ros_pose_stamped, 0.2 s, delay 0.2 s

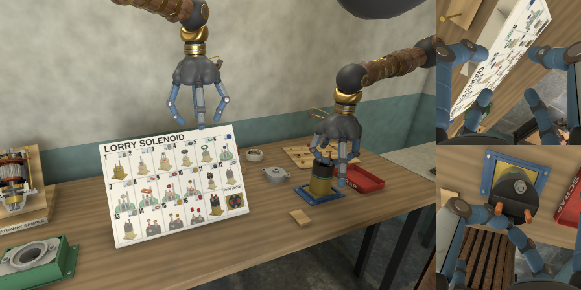R 379 -29 142, 2 4 -100, -49 -87 -4, 7, tips 0 -14 162, 131 0 170, -1 13 161, -131 0 168. L 504 384 319, 0 0 -100, -17 -99 0, 83, tips 0 51 179, 52 0 179, 0 -51 178, -52 0 179. Base. Camera -191 553 569, 86 -28 -43, -32 -95 -3
right_pose: {position: {x: 0.3787, y: -0.0286, z: 0.1415}, orientation: {x: -0.968, y: 0.252, z: -0.003, w: 0.020}}
right_gripper: {position: 0.0071}
right_thumb: {thumb_x: 0.0000, thumb_y: -0.0135, thumb_z: 0.1621}
right_index: {index_x: 0.1312, index_y: 0.0000, index_z: 0.1695}
right_middle: {middle_x: -0.0006, middle_y: 0.0131, middle_z: 0.1612}
right_ring: {ring_x: -0.1309, ring_y: -0.0001, ring_z: 0.1685}
left_pose: {position: {x: 0.5042, y: 0.3838, z: 0.3193}, orientation: {x: -0.996, y: 0.084, z: 0.000, w: 0.001}}
left_gripper: {position: 0.0831}
left_thumb: {thumb_x: 0.0000, thumb_y: 0.0514, thumb_z: 0.1792}
left_index: {index_x: 0.0517, index_y: 0.0002, index_z: 0.1788}
left_middle: {middle_x: 0.0002, middle_y: -0.0513, middle_z: 0.1784}
left_ring: {ring_x: -0.0516, ring_y: 0.0003, ring_z: 0.1790}
base: {forward: 0.0000, left: 0.0000, turn_left: 0.000}

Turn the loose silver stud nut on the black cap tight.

right_pose: {position: {x: 0.3786, y: -0.0286, z: 0.1401}, orientation: {x: -0.998, y: 0.070, z: -0.003, w: 0.006}}
right_gripper: {position: 0.0135}
right_thumb: {thumb_x: 0.0000, thumb_y: -0.0163, thumb_z: 0.1621}
right_index: {index_x: 0.1346, index_y: 0.0000, index_z: 0.1678}
right_middle: {middle_x: -0.0007, middle_y: 0.0158, middle_z: 0.1612}
right_ring: {ring_x: -0.1365, ring_y: -0.0001, ring_z: 0.1647}
left_pose: {position: {x: 0.5046, y: 0.3846, z: 0.3188}, orientation: {x: -0.996, y: 0.084, z: 0.000, w: 0.001}}
left_gripper: {position: 0.0833}
left_index: {index_x: 0.0512, index_y: 0.0002, index_z: 0.1787}
left_middle: {middle_x: 0.0002, middle_y: -0.0511, middle_z: 0.1784}
left_ring: {ring_x: -0.0517, ring_y: 0.0003, ring_z: 0.1789}
base: {forward: 0.0001, left: -0.0001, turn_left: 0.000}
